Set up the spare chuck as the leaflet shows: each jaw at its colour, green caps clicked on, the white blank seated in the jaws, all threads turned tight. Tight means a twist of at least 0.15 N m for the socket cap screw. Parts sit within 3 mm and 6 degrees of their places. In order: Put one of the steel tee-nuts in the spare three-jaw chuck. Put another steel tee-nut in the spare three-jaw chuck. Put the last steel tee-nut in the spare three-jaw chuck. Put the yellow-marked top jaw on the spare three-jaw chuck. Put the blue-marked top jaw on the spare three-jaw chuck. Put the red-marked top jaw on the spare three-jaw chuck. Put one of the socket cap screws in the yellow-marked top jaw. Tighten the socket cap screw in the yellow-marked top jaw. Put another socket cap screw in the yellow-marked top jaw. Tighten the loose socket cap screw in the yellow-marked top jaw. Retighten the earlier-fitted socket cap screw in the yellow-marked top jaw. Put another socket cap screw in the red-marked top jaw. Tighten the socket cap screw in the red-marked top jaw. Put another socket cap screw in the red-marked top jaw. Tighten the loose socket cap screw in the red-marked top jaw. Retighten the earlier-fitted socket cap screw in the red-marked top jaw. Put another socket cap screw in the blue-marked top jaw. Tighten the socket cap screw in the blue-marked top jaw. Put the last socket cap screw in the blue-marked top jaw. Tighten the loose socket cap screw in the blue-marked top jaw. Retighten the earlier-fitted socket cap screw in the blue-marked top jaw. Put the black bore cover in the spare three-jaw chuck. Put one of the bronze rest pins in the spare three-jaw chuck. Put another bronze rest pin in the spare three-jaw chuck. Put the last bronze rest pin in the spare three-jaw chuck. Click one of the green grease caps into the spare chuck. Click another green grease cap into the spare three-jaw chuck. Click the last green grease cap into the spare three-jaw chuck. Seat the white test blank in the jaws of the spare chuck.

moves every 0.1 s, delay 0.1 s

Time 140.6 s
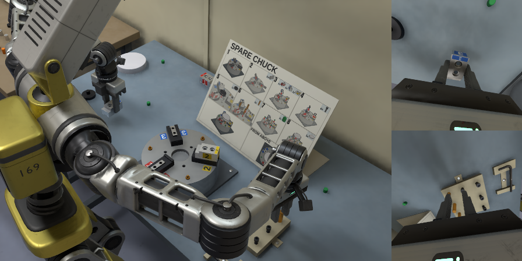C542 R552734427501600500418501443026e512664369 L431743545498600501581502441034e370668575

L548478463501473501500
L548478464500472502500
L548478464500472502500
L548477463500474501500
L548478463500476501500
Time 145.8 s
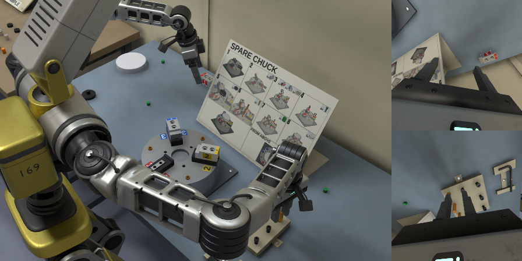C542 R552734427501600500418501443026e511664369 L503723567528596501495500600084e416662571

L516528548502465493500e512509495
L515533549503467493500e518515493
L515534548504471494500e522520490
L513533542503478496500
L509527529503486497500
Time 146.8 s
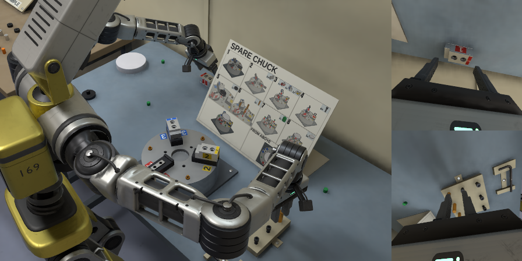C542 R552734427501600500418501443026e512664369 L513746600531591529431500573084e429676564

hold
hold
L500508499500499500500
L500516498
L500520498500499501500
L500516499
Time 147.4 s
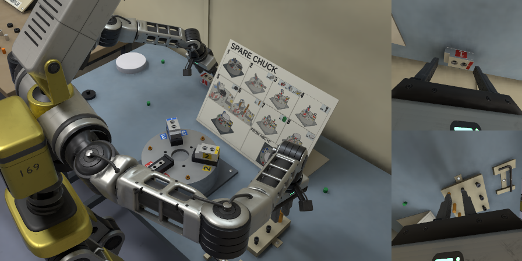C542 R552734427501600500418501443026e512664369 L513750599531591529431500572084e430678563

L500510499
hold
hold
L500499500500500500460
L500499500500500500460
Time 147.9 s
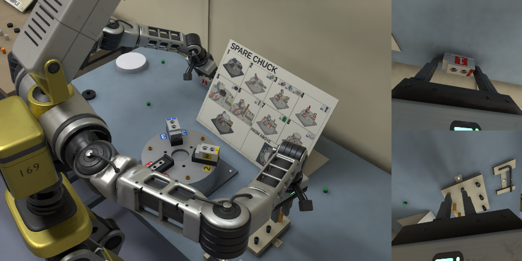C542 R552734427501600500418501443026e512664369 L513754599530591529431500572084e432680562

L500500500500500500460
L500500500500500500490
L500500500500500500490
L500500500500500500490
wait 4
L498490494500503500500
L496478484500508500500
L492470469500519500500
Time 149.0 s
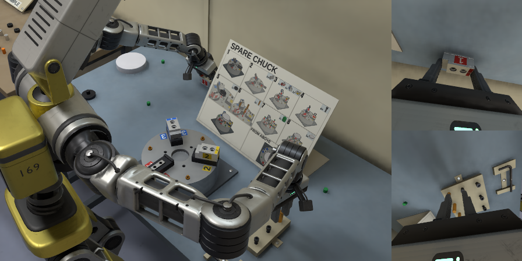C542 R552734427500600500418500443026e512664369 L513752598530591529432500573065e430679563

L489469456499530501500
L488469451499538501500
L488471451499542501500
L488474454499544501500
L489476458499545501500
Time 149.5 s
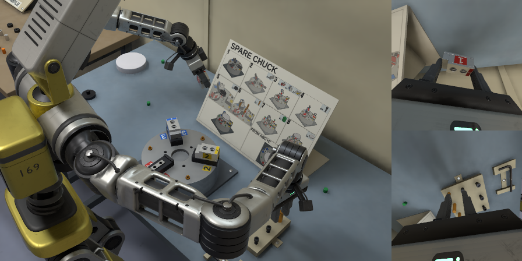C542 R552734427500600500418501443026e512664369 L507736576540591508482499598065e415669572

L489477460500545501500
L489479461500545501500
L488481463500545501500e505495498
L488483463499545501500
L487486464500545501500
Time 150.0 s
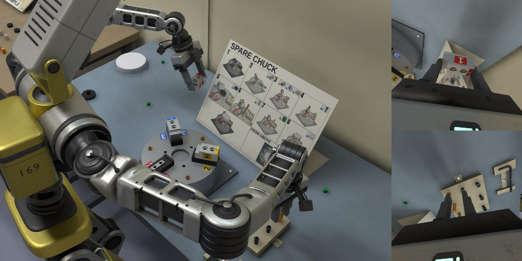C542 R552734427500600500418501443026e512664369 L501725555531592477561499579065e412667573

L487489464500545501500
L486491465500544501500
L486492466500544500500
L486493466500544500500
L486494467500544500500
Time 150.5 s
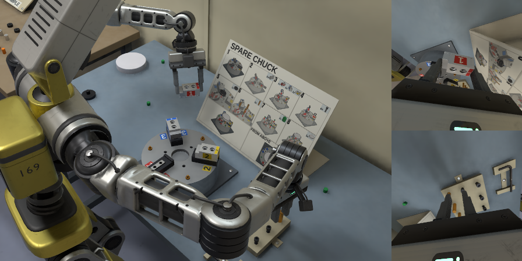C542 R552734427501600500418501443026e512664369 L493719536503592462600500508065e421667569

L486494468501544500500e524495485
L486495469501544500500e525494483
L486495469500544500500e524495482
L487495468500544500500e523497481
L487496467500544499500e522496480
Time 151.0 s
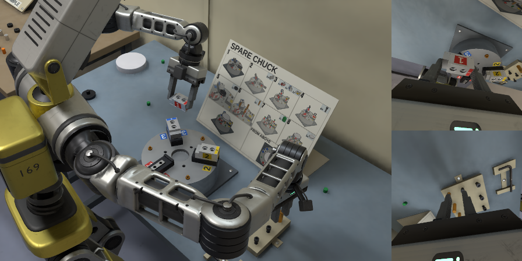C542 R552734427501600500418501443026e512664369 L486716518474593473572500431065e434665561

L487499466500544499500e522496478
L487501465500544499500e523490474
L488503464500544499500e523488471
L487506460500543499500e523492468
L487508457500543500500
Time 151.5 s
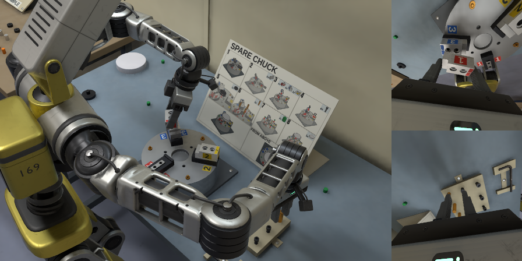C542 R552734427501600500418501443026e512664369 L479716499464593501496500400065e446661548

L486510452499541500500
L486513449499537499500
L489517460499526499500
L493519477499515500500
L497513491499506500500
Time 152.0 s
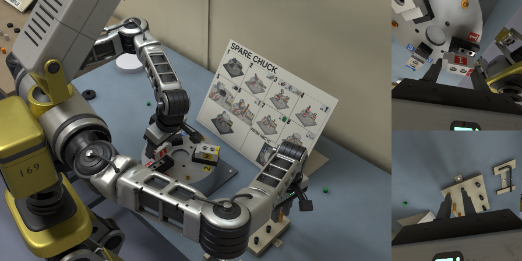C542 R552734426501600500418501443026e512664369 L472723475475594524433500426065e458663528

hold
hold
L500499500500500500500
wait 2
L500501500
L500503500
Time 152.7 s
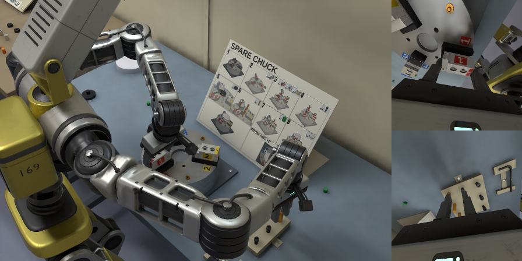C542 R552734427501600500418501443026e512664369 L471726472476594524428500430065e458665526

L499505500
L499505500500501500500
L500504501
L501503500
L501501499
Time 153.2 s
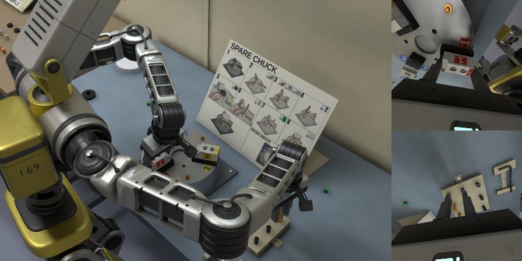C542 R552734427501600500418501443026e512664369 L471728472476594525428500431065e458666526

L502501498501500501500
L502501498502500502500
L501502498503500503500
L501501499504500503500
L501501499503500503500
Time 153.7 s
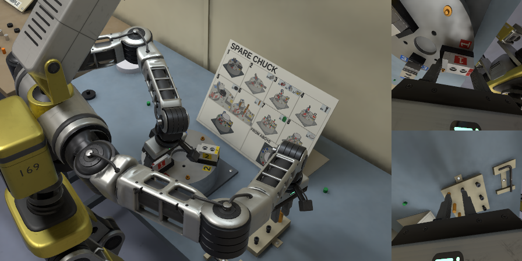C542 R552734427501600500418501443026e512664369 L471729472473592528428500431065e459667523

L500501500502500502500
hold
hold
L500500500
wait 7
L500500500500500500514
hold
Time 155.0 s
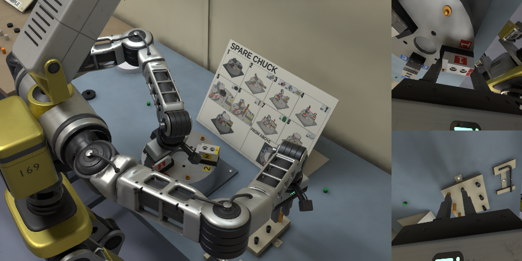C542 R552734427501600500418501443026e512664369 L471729472470590531428500431065e460667520

hold
hold
L500499500
R495495504500499500500 L500489500
R489490509500496500500 L499477502
R477497519500483500500 L495478508500499500500e496482509
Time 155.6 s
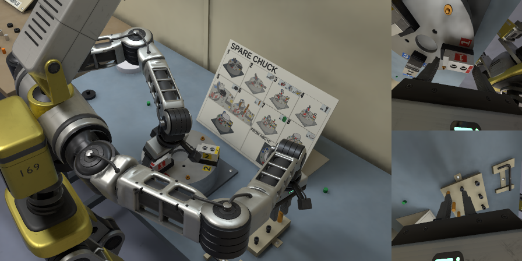C542 R550732428501600500419501441026e511663369 L471724472470590531428500431079e460664521

R466509529500470500503 L489485517500497499500e492478519
R461517533500463501500 L479496532499493499500e485484537
R462518532500462501500 L470505545498488498460
R470518524500472500500 L466510551497484497460
R481516516500484500500 L466511551496481496467
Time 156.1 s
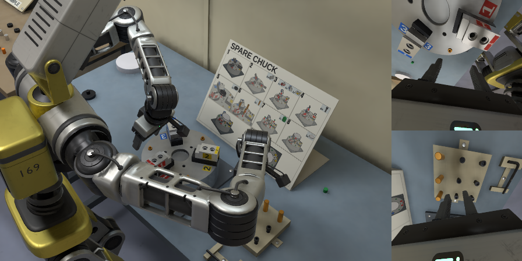C542 R532739443500600500464500407029e515663375 L461722488470592525438501422052e453658536

R490511507 L466511550497478495500
L466511550497476495500e438503556
R500500500500500500500 L466511550498475494500e429501549
L467511551498474493500
L468511551499473493500
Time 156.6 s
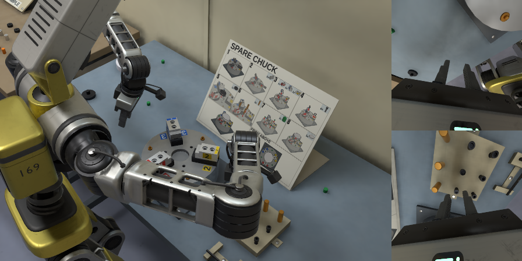C542 R529742446500600500473500404029e517664378 L442728515473596506477500403034e422660568

L468511552500472493500
L467511552501472493500
L467510553502472493500
L468510553503474493500
L468511554503475494500
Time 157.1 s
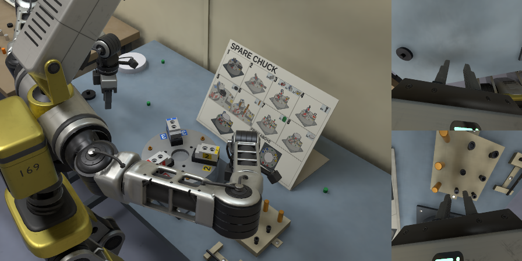C542 R529742446500600500472500404029e517664378 L424734543488599496529500404034e371667575

L467511555503477495500
L467511555504479495500
L467511555504482496500e463509471
L468512553503485497500e475508478
L476514541502489498500e486504487
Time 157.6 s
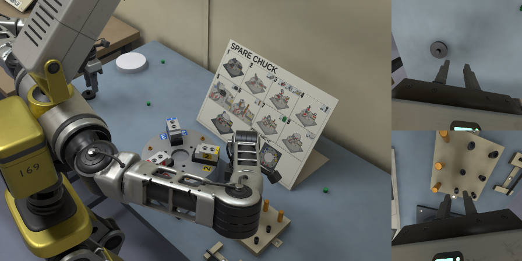C542 R529742446500600500472500404029e517664378 L407740572499600498564499423034e339673559

L484516526502494500500e494500495
L493511513e498500499
L498504505
hold
L500500500
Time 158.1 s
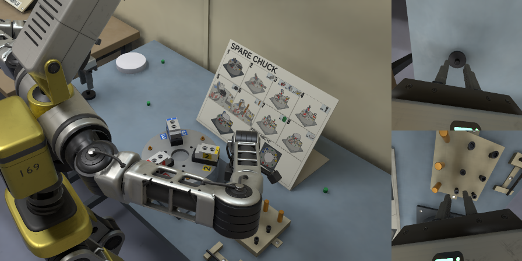C542 R529742446500600500472500404029e517664378 L400745582500600500569500428034e335675556

hold
R501505500
R501511500
R501513499
R500512499
R500508500
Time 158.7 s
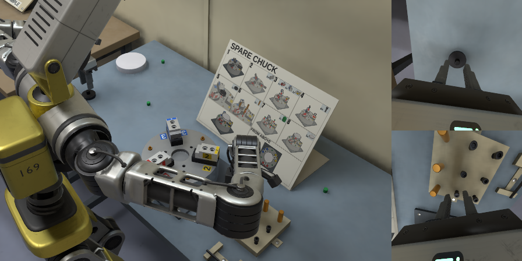C542 R529747445500600500472500404029e518665379 L400746582499600500569500428034e335674556

hold
hold
R500500500501500500471
hold
hold
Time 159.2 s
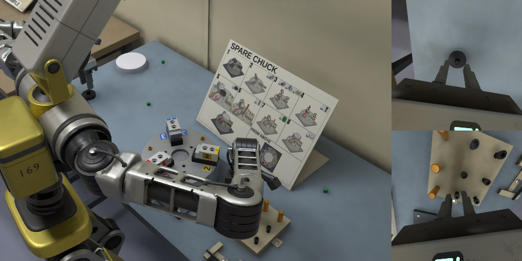C542 R529748446500600501472501404012e518666380 L400746582499600500569500428034e335674556

hold
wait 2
R500486500
R498471503500496500500e497487496
R490461515500481500500
R482460526499465500500
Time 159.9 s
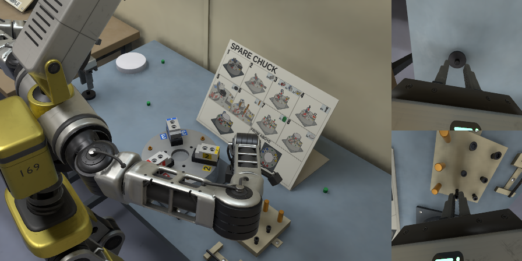C542 R529742446500600501475501403010e517664378 L401746582499600500569501428034e335675556

R480465528499457500500
R482470526500455500500
R484473524500454500500e505486520
R485475523500454500500e504485521
R485475523500454500500e503487521
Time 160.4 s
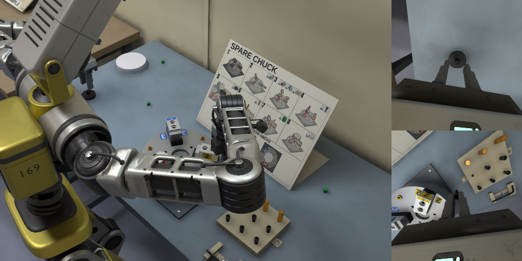C542 R519723460500600500549500413010e520655388 L401745582499600500569500428034e335675556

R483476524500453500500e503489524
R479481530500453500500e504491531
R477489535500456500500e504493537
R481502529500468500500e503498533
R487512519500482500500
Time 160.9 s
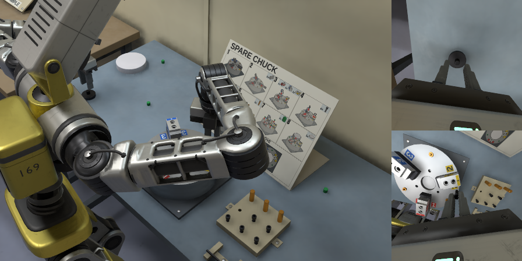C542 R509712475500600500598500482010e522650404 L400745582499600500569501428034e335674556

R494511509500492500500
hold
R500500500
hold
hold
R500500500
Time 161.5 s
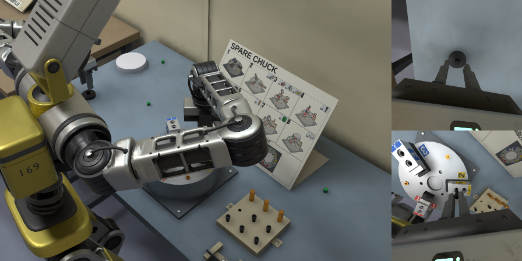C542 R505716480500600500600500499010e523651411 L401746582499600500569500428034e336674556

R500501500
R500503500
R499505500
R499505500
R500505500
R500506500
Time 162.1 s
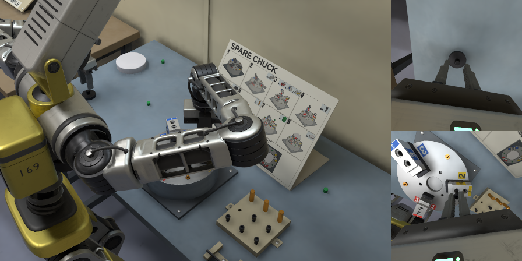C542 R505718480500600500600500499010e523651411 L400746582499600500569500428034e336674556

R500506500
R500506500
R500506500
R500506500
R500505500
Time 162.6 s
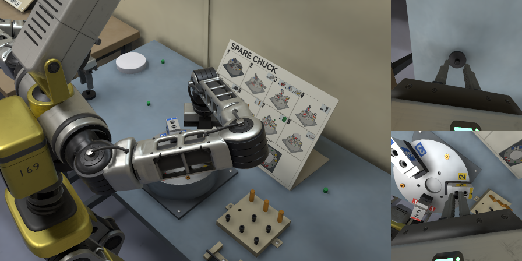C542 R505721480500600500600500499010e523653411 L400745582499600500569500428034e336674556

R500505500
R500506500
R500505500
R500503500
hold
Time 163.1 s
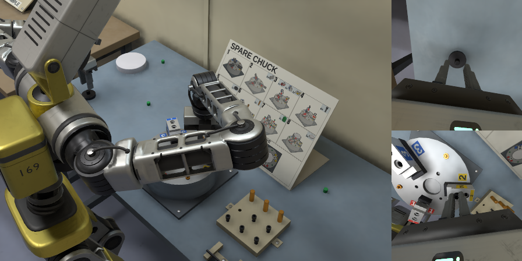C542 R505724480500600500600500499010e523654412 L400745582500600500569500428034e336674556

hold
R500500500501524500500
R500500500501549501500e499496498
R500500500500558501500
R500500500500559500500
R500500500500559500500e498493501
